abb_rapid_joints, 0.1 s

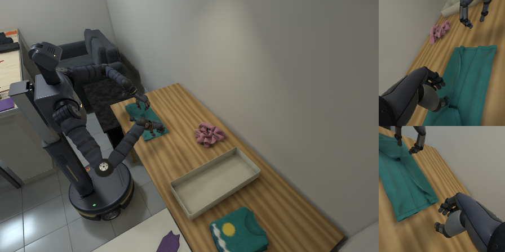R joints 21 56 -22 114 61 -65 0, 508 -268 901, 6 2 -100, 83 55 6, 26, tips 15 26 124, 21 67 125, 4 67 126, -12 68 121, -28 70 109. L joints 71 31 -82 108 52 -67 44, 509 17 907, -5 3 -100, -81 58 6, 26, tips 15 -27 124, 21 -67 125, 4 -67 125, -12 -68 122, -28 -70 109. Torso joints 691. Base. Camera 265 -1228 1896, 33 64 -69, 89 -46 0
T_ROB_R: MoveAbsJ [21.4,55.9,-22.3,114.3,60.9,-64.7,-0.4], vmax, fine, tool0;
T_ROB_R: g_MoveTo 26.2;
T_ROB_R: Set_thumb [14.7,26.3,124.3];
T_ROB_R: Set_index [20.8,67.5,125.4];
T_ROB_R: Set_middle [4.1,67.5,125.6];
T_ROB_R: Set_ring [-12.4,67.9,121.5];
T_ROB_R: Set_little [-28.0,70.0,109.0];
T_ROB_L: MoveAbsJ [70.7,31.4,-81.9,108.4,51.6,-67.4,44.0], vmax, fine, tool0;
T_ROB_L: g_MoveTo 25.5;
T_ROB_L: Set_thumb [14.8,-26.6,123.9];
T_ROB_L: Set_index [20.9,-67.4,125.4];
T_ROB_L: Set_middle [4.0,-66.9,125.1];
T_ROB_L: Set_ring [-12.4,-67.9,121.8];
T_ROB_L: Set_little [-27.8,-70.0,109.2];
Set_torso [690.8];
Set_base [0.0,0.0,0.0];

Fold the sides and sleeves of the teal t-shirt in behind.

T_ROB_R: MoveAbsJ [21.7,57.0,-22.7,113.7,66.5,-64.6,-7.3], vmax, fine, tool0;
T_ROB_R: g_MoveTo 26.4;
T_ROB_R: Set_thumb [15.0,25.8,124.8];
T_ROB_R: Set_index [20.8,67.7,125.5];
T_ROB_R: Set_middle [4.1,67.7,125.7];
T_ROB_R: Set_ring [-12.4,67.6,121.5];
T_ROB_R: Set_little [-27.9,69.8,109.0];
T_ROB_L: MoveAbsJ [71.1,27.9,-82.0,103.8,53.2,-64.6,38.6], vmax, fine, tool0;
T_ROB_L: g_MoveTo 25.7;
T_ROB_L: Set_thumb [15.4,-26.6,123.9];
T_ROB_L: Set_index [20.9,-67.7,125.1];
T_ROB_L: Set_middle [4.0,-66.9,124.9];
T_ROB_L: Set_ring [-12.5,-67.8,121.9];
T_ROB_L: Set_little [-27.7,-70.3,109.2];
